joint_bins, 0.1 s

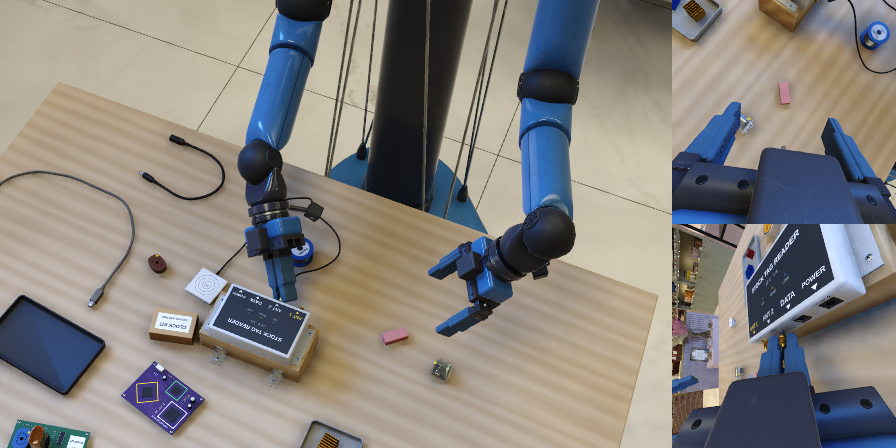R joints 1 -6 88 47 -32 0, 565 -137 59, 79 38 -48, -12 -67 -73, 8. L joints 3 15 89 34 -94 -73, 557 116 126, 15 -56 -82, -97 -25 -1, 94. Torso joints 749. Base. Camera 1398 35 1495, -57 -7 -82, -19 98 5

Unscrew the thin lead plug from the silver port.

120 128 134 89 123 151 17 128 128 128 128 128 128 255 128 128 128 128
